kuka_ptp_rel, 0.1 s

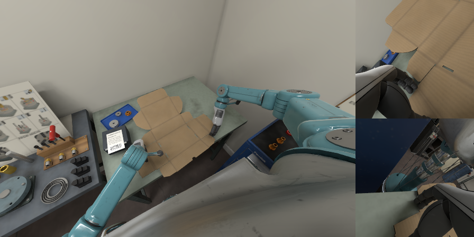R joints 52 57 -71 67 103 -84 -133, 381 -405 18, 10 -3 -100, -69 72 -9, 89, tips 15 -6 124, 21 99 125, 3 96 125. L joints 19 7 -52 101 -12 -83 54, 405 22 16, -5 0 -100, -100 -2 5, 62, tips 15 -8 125, 21 -85 125, 4 -85 125. Torso joints 366. Base. Head -26 52. Camera 116 -33 616, 55 -27 -79, -43 -90 0

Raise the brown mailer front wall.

R: GRIP(91.0)
L: GRIP(62.0)
